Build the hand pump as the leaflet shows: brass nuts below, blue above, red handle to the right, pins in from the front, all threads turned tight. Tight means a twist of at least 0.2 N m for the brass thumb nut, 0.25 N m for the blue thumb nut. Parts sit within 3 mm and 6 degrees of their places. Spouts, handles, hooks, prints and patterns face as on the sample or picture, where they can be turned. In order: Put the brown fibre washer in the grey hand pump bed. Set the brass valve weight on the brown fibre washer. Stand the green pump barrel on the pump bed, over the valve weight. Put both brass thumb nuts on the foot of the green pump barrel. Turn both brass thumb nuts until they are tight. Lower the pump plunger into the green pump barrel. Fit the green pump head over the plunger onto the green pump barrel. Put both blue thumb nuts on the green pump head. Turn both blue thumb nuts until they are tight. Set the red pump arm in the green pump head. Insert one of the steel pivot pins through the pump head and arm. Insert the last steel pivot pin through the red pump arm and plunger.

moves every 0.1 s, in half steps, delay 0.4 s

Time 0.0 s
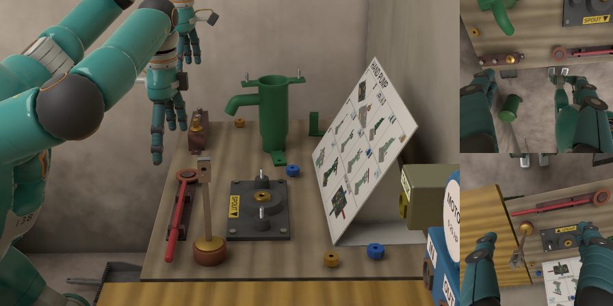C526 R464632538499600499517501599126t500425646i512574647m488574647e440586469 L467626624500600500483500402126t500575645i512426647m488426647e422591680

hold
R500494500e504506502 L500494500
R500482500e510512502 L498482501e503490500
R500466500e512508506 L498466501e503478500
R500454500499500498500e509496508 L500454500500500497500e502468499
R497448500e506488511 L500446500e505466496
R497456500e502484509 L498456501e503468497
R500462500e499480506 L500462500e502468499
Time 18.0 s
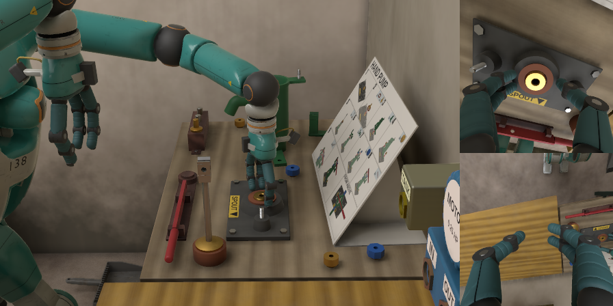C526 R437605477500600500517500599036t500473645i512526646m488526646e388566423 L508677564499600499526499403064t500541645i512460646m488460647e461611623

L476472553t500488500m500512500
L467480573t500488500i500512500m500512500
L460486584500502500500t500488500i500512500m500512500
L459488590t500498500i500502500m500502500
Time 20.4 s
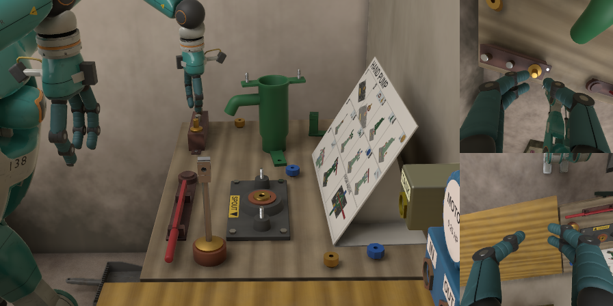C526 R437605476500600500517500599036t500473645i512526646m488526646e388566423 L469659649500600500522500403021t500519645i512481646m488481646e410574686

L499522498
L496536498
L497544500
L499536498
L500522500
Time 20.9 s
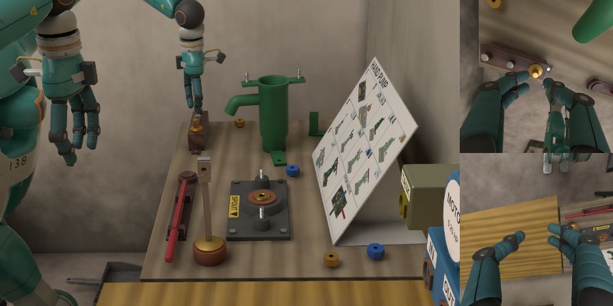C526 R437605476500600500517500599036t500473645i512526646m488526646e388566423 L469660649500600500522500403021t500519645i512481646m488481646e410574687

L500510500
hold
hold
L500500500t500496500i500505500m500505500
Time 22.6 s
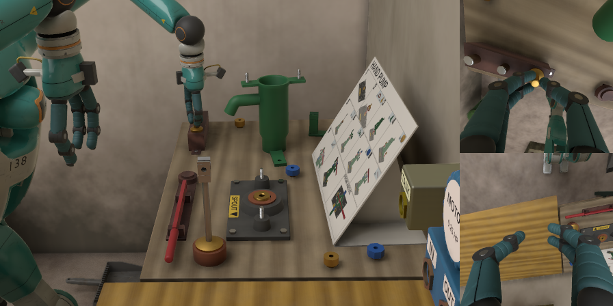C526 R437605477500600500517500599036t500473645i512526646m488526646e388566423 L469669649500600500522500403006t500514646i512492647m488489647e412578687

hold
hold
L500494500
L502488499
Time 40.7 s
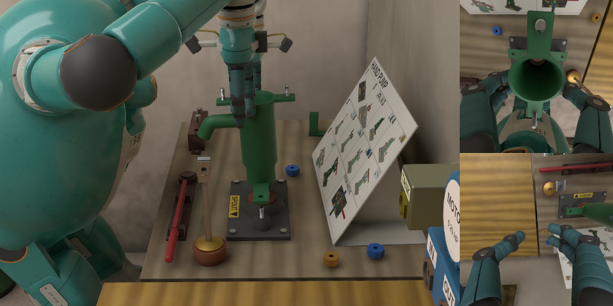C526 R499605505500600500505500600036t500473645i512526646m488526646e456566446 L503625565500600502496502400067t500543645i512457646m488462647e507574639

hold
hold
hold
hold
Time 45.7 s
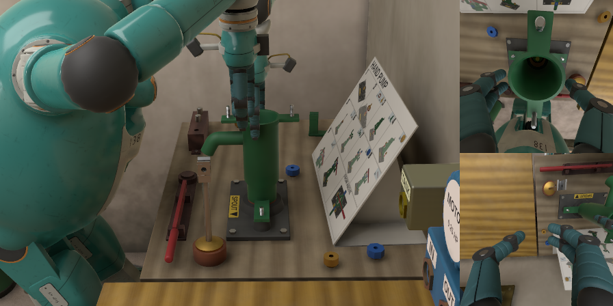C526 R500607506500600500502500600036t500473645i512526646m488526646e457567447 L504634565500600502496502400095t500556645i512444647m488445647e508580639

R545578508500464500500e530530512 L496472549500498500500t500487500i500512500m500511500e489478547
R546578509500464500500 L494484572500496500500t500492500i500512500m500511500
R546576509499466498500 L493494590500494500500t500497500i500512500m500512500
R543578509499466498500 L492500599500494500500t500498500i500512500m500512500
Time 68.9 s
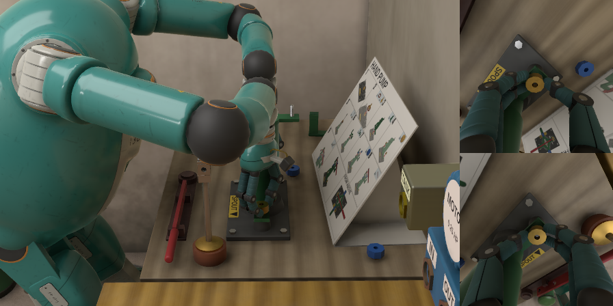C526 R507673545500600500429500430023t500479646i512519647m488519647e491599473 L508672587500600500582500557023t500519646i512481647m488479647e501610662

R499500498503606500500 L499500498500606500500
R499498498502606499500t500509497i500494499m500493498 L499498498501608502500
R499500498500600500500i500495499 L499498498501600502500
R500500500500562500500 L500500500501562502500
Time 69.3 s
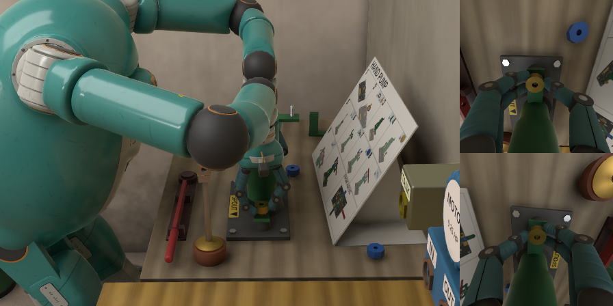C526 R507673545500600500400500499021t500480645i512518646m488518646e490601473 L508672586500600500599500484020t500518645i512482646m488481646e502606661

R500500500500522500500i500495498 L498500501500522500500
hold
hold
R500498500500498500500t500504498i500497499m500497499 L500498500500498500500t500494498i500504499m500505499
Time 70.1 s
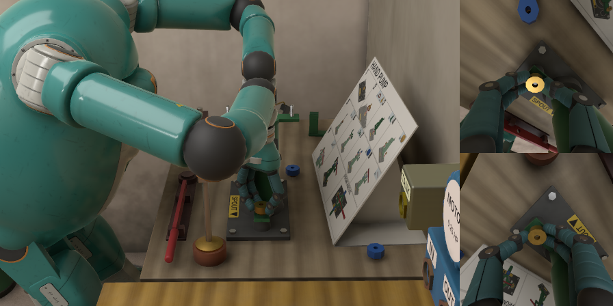C526 R507673545500600500428500569021t500480645i512519646m488518647e489605472 L508672586500600500559500419020t500519645i512482646m488481647e503603660

R501500502500414500500i500504500 L501500502500416500500t500503500
R501500502500398500500t500498500m500504500 L501500502499398498500t500503500i500498500
R500500500497396500500m500502500 L501500502499394498500
R498500501499396498500 L498500501499396498500i500499500
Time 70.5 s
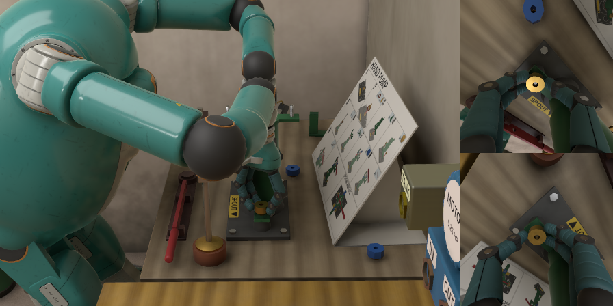C526 R507673545500600500421500561026t500477646i512521646m488520647e489605472 L508672586500600500568500426025t500522646i512480646m488479647e503604661

R500500503500394500500t500504500i500496500m500496500 L498500501499396498500t500496500i500503500m500504500
R500500500499394498500t500505500i500495500m500495500 L500500500500394500500i500504500m500505500e498510501
R498500501499402498500t500505500 L500500500500402500500t500495500
R498500501500442500500t500505500i500495500m500495500 L501500502500444500500t500495500i500504500m500505500
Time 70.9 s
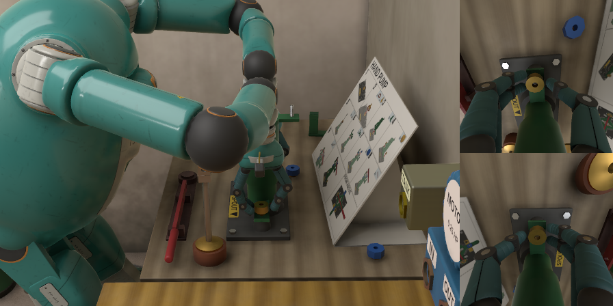C526 R507673545500600500400500490032t500475645i512524646m488524647e490602473 L508672586500600500600500493031t500525645i512477646m488476646e502606661

R500500500500492500500t500501500i500499500m500499500 L501500502500492500500i500504500m500505500
R500500500500548500500t500505498i500496499m500496499e500498500 L500500500500546500500t500498499i500501500m500502499
R500500500501588502500t500510496i500493497m500493497 L500500500500586500500t500494498i500505499m500506498
R502500499501602502500t500513495i500491497m500491497 L500502500501604502500t500489495i500509497m500508497
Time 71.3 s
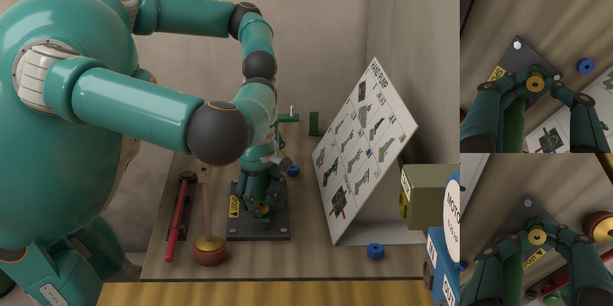C526 R507673545500600500432500426023t500479646i512520647m488520647e491600473 L508672587500600500580500561024t500521645i512480646m488480647e502609661

R502500499500606500500m500491497 L500500500501606502500t500488495m500509497
R500498500500606500500t500512495i500491497m500491497 L500500500500606500500t500487495i500510497m500510497
R499498498500606500500t500512496 L500500500500606500500
R499498498501606502500 L500500500501606502500e505480496
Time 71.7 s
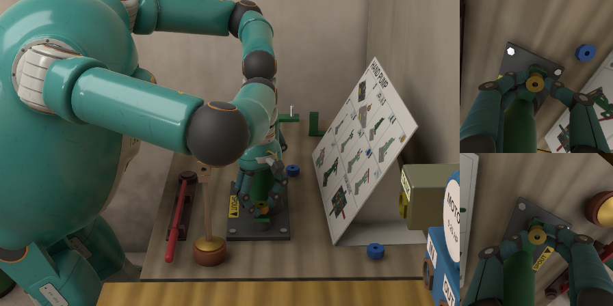C526 R507673545500600500408500460020t500481645i512518646m488518646e491600473 L508672587500600500597500523021t500519645i512481647m488481647e502608662

R499498498503600500500t500509497i500493498m500493498 L500498500501600502500t500491497i500507498m500508498
R499498498500560500500t500503499i500498499m500498499 L500498500500560500500t500497499i500502499m500503499
Rt500499500i500501500m500501500 Lt500501500i500499500m500499500
R500500500500498500500t500498500i500502500m500502500 L501500502500498500500t500502500i500498500m500498500
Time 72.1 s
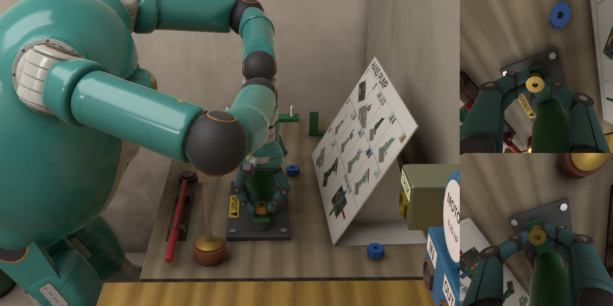C526 R507673545500600500407500538020t500481645i512518646m488518646e490603473 L508672586500600500584500447020t500519645i512482646m488482646e503605661

R500500500500486500500t500497500i500503500m500503500e503490500 L500500500500484500500t500503500i500497500m500496500
R500500500500450500500t500497500i500504500m500503500 L500500500500450500500t500503500i500496500m500496500
R501500502500414500500i500503500m500503500 L501500502499416498500
R500500503500398500500t500498500 L501500502500398497500t500502500m500498500
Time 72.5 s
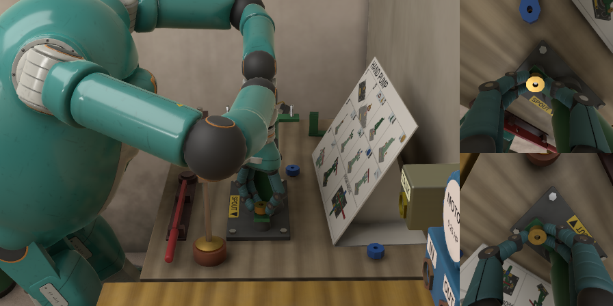C526 R507673545500600500427500568022t500480645i512519646m488519646e489605472 L508672586500600500560500420023t500520645i512481646m488481647e503603661

R500500503499396498500i500501500m500502500 L498500501500394500500t500502500e498510501
R500500500499394498500t500499500i500501500 L498500501499394498500i500499500m500499500
R501498502499394498500t500504500i500496500m500496500 L501500502499396498500t500496500i500504500m500505500
R500500503500394500500t500505500 L500500500499396498500i500505500
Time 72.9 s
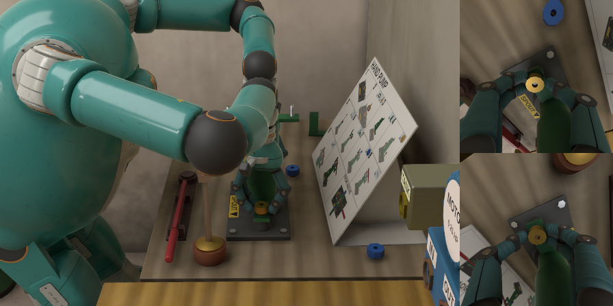C526 R507673545500600500404500529029t500477645i512523646m488522646e490603472 L508672586500600500589500455029t500523645i512477646m488477647e503604661

R498500501500402500500m500495500e504484505 L498500501500402500500t500495500m500505500
R500500500500444500500t500505500i500495500m500495500 L498500501500442500500t500495500i500505500m500501500
R500500500500492500500t500500499i500495500m500496500 L500500500500492500500t500498499i500501499m500503499
R500500500500546500500t500505498i500497499m500497499 L502500499500546500500t500494498i500505499m500507498
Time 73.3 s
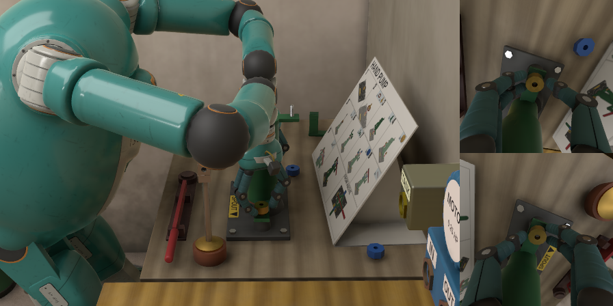C526 R507673545500600500412500452027t500477645i512522646m488522647e491601473 L508672587500600500595500532028t500523645i512478647m488478647e502607662

R500500500500586500500t500510496i500494497m500494497 L502500499501586502500t500489496i500508497m500511497
R500500500501604502500t500512496i500494497m500492497 L502500499501604502500t500488496i500509497m500510497
R502500499501606502500t500509497i500495498m500494498 L502500499500606500500t500487496i500510497m500511497e505478496
R499500498500606500500t500509497 L500500497500606500500
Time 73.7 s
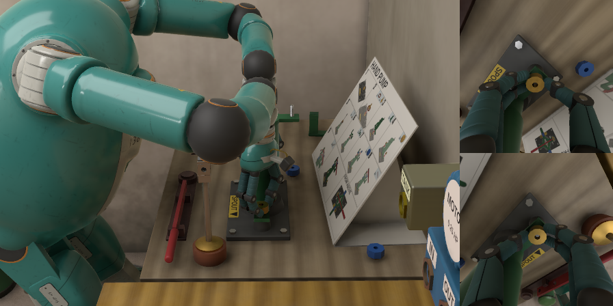C526 R507673545500600500429500430022t500479646i512519647m488519647e491599473 L508672587500600500582500557023t500520645i512481647m488480647e502610662

R499500498500608500500 L499500498501608502500
R499500498500608500500 L499500498501608502500t500488495m500511496
R499500498500598500500t500507498i500496499e497506497 L499500498501598502500t500491497i500507498m500508498
R500498500500560500500t500502500i500498500m500498500 L500500500500560500500t500497499i500502499m500503499
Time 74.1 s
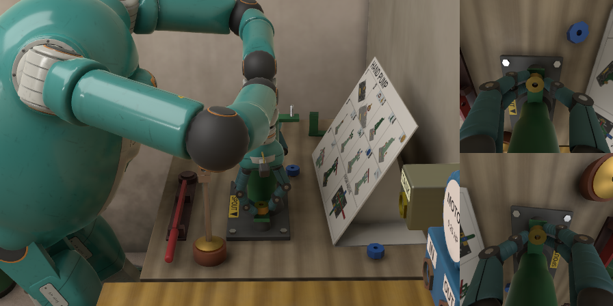C526 R507673545500600500400500499020t500481645i512518646m488518646e490602473 L508672586500600500599500484020t500518645i512482646m488481647e502606661

R500498500500518500500t500499500i500501500m500501500 L500500500500518500500t500501500i500499500m500499500
R500500500500498500500t500498500i500502500m500502500 L500500500500496500500t500502500i500498500m500498500
R500500500500486500500t500497500i500504500m500504500 L500500500500486500500t500503500i500497500m500497500
R500500500500450500500t500497500 L500500500500450500500t500504500i500496500m500496500
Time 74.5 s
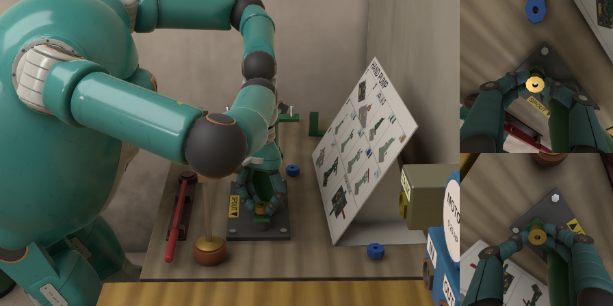C526 R507673545500600500425500566020t500481645i512518646m488518646e490604473 L508672586500600500562500422020t500519645i512482646m488481647e503603660

R501500502500414500500 L501500502499414498500t500504500i500496500m500496500
R501500502500398500500t500498500m500502500 L500500503499398498500e498508504
R501500502500396500500i500501500 L500500503499396498500
R498500501499394498500t500499500i500501500 L500500500500396500500
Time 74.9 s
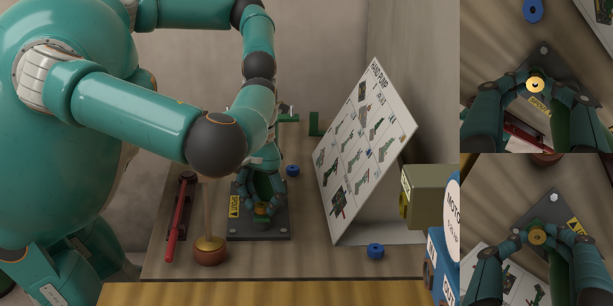C526 R507673545500600500421500561026t500478646i512521646m488521647e490604473 L508672586500600500567500426026t500522646i512479647m488479647e503603660

R498498501499394498500t500505500i500496500m500495500 L500500500500394500500t500495500i500504500m500506500
R498500501500394500500e504482505 L500500503499394498500i500505500
R501500502500402500500t500505500i500495500m500495500 L500500503499402498500t500495500i500505500m500506500
R500500500500444500500t500500499i500495500m500495500 L500500500500442500500t500495500i500505500m500506499
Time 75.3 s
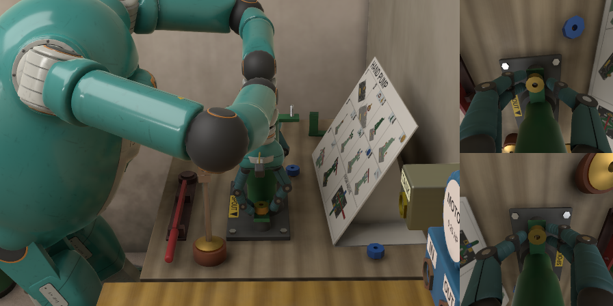C526 R507673545500600500400500490030t500476646i512523646m488524647e490602473 L508672587500600500600500493032t500525646i512476647m488475647e503605661

R500500500500494500500t500503499i500498499m500498499 L500500500500492500500t500498499i500502499m500504498
R500500500500546500500t500508497i500495498m500494498 L502500499500546500500t500493497i500505498m500507497
R500500500500586500500t500514496i500493497m500492497 L502500499500588500500t500488495i500508497m500510496
R502500499500602500500t500514495i500492497m500490496 L502500499501604502500t500487495i500509497m500511497e505478496
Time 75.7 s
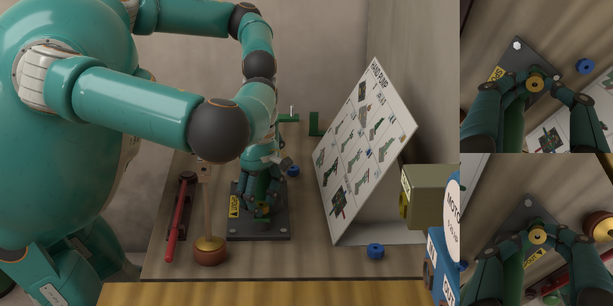C526 R507673545500600500432500426023t500480646i512520647m488520647e491599473 L508672587500600500579500561024t500520646i512480647m488479648e502609662

R502500499500606500500i500491497 L500498497501606502500
R499500498501608502500 L500498497500606500500
R499500498503608500500m500490497 L499498498500606500500
R499500498500606500500 L499498498501608502500
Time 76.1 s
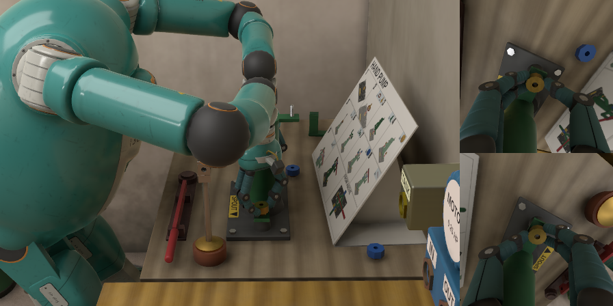C526 R507673545500600500408500460020t500481645i512518646m488518647e491600473 L508672587500600500597500523021t500519645i512482646m488481646e502608662

R499498498500598500500e499506498 L499498498501600502500
R499500498500562500500 L500498500500562500500
R499500498500522500500 L498498501500522500500
R500498500500504500500
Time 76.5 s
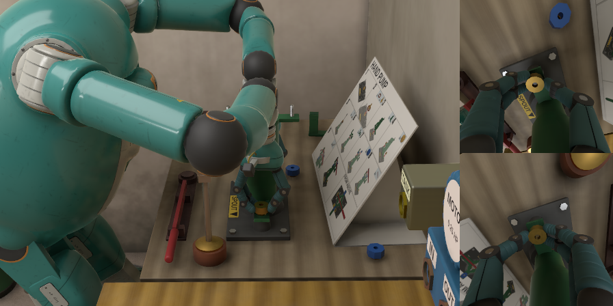C526 R507673545500600500408500538020t500481645i512518646m488518646e490603473 L508672586500600500585500447020t500519645i512482646m488481647e503605661

hold
Rt500509497i500493498m500492498 Lt500491497i500506498m500508497
R498500501500498500500t500503499i500498499m500497499 L500498500500498500500t500497499i500502499m500503499
R500500500500496500500t500499500i500501500m500501500 L500498500500496500500t500501500i500499500m500499500
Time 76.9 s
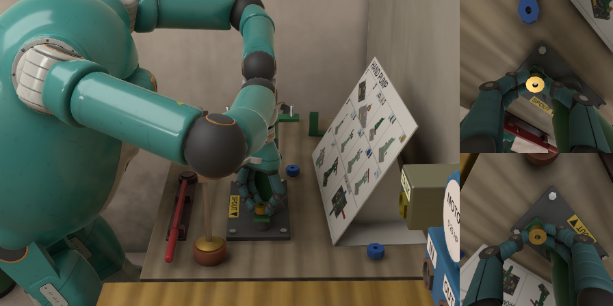C526 R507673545500600500428500570020t500481645i512518646m488518646e489604472 L508672586500600500559500419020t500519645i512482646m488481647e503603661

R500500500500492500500t500498500i500502500m500502500 L500498500500494500500t500502500i500498500m500498500
R500500500500484500500t500497500i500503500m500504500 L500500500500486500500t500503500i500497500m500497500
R500500500500452500500t500497500i500504500m500504500 L500500500500450500500t500504500i500496500m500496500e500500500
R501500502500416500500t500497500i500503500 L498500501499414498500t500503500
R501498502500398500500 L500500503499398498500
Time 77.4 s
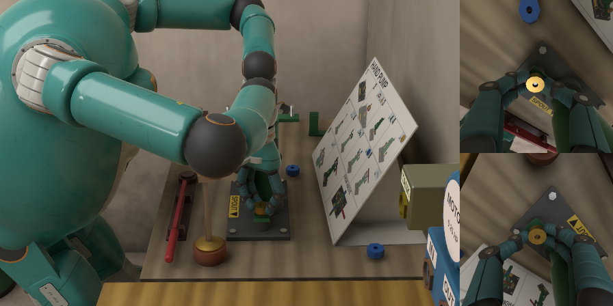C526 R507673545500600500427500569022t500480645i512519646m488519647e489604472 L508672586500600500560500420022t500520645i512481646m488480647e503603661

R500500503499394498500t500498500 L500502503500396500500t500501500
R498500501499394498500i500501500 L501500502500396500500i500499500
R498500501500396500500t500504500i500497500m500495500 L500500500499394498500t500496500i500504500m500506499
R500500500500396500500t500505500i500496500m500494500e505482503 L500500500500394497500t500495500e498510501
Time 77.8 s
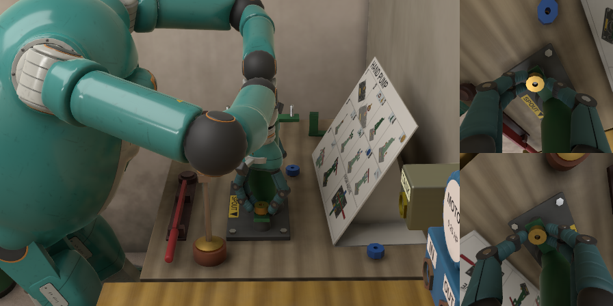C526 R507673545500600500408500538029t500477645i512523646m488523647e490603473 L508672586500600500584500446030t500524645i512478646m488477647e503604661

R501500502499402498500t500505500 L498500501500404500500t500495500
R500498500499442498500t500505500i500496500m500495500 L500500503500442500500t500495500i500504500m500505500
R500500500500492500500t500499500i500496500m500499499 L501500502500492500500t500500499i500504500m500501500
R500500500500546500500t500499500i500495500 L500500500500546500500t500496498i500503499m500504498
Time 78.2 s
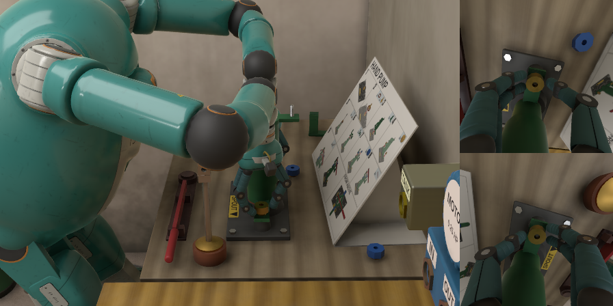C526 R507673545500600500408500461030t500476645i512523646m488523647e490601473 L508672587500600500597500522031t500524645i512477646m488476647e502608662

R500500500501586502500t500506498i500498499m500495498 L502500499500586500500t500491497i500506498m500508497
R500500500501604502500t500511497i500495498m500491498 L502500499501604502500t500486495i500509496m500510496
R500500500500606500500t500514495i500492497m500488497 L502500499501606502500i500509497m500509497
R500500500500606500500t500511496i500493497m500490497 L500498500500606500500i500509497m500510497e505478496
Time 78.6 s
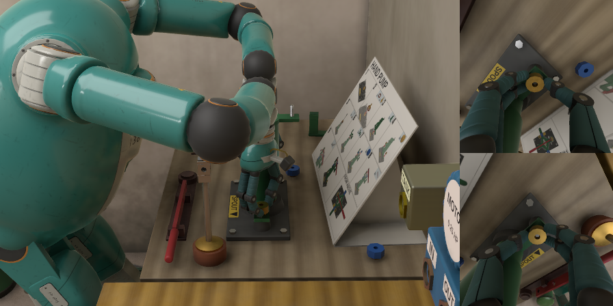C526 R507673545500600500432500427023t500479646i512520647m488519647e491599473 L508672587500600500580500560023t500520646i512480647m488480647e502609662

R500500500503606500500t500509497i500494498m500492497 L500498500500606500500
R500500500502608499500t500510496i500494498m500491497e497508497 L499498498501606502500
R500498500500600500500t500506498i500496499m500494498 L500498500501600502500t500491497i500507498m500508498
R500498500500560500500t500502499i500499499m500498499 L500498500500562500500t500497499i500502499m500502499
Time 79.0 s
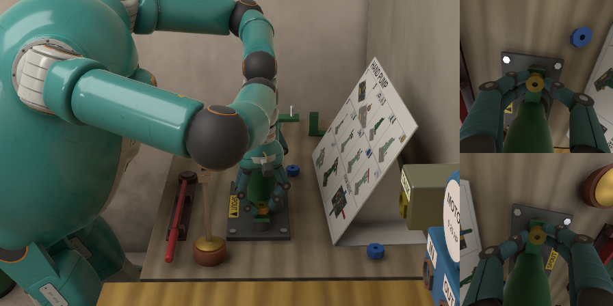C526 R507673545500600500401500489020t500481645i512518646m488518647e490602473 L508673586500600500600500493020t500519645i512482646m488481646e502607661

Rt500499500i500501500m500501500 L498498501500518500500t500501500i500499500m500499500
R501500502500498500500t500498500i500502500m500502500 L500498500500496500500t500502500i500498500m500498500
R501500502500484500500t500497500i500503500m500503500 L501500502500484500500t500503500i500497500m500496500
R501500502500450500500t500496500i500504500m500504500 L501500502500450500500i500497500
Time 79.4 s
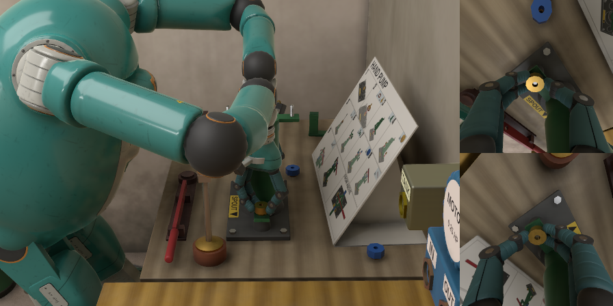C526 R507673544500600500422500562020t500481645i512518646m488518647e490604472 L508672586500600500566500425020t500519645i512482646m488481646e503603660

R500500500498414501500i500504500 L501500502499414498500
R500500500498398501500i500502500m500503500 L500500500499400498500t500502500i500498500e497510503
R500500503500396500500t500499500i500501500 L498500501500396500500i500498500
R501500502499396498500 L498500501500394500500t500502500m500499500
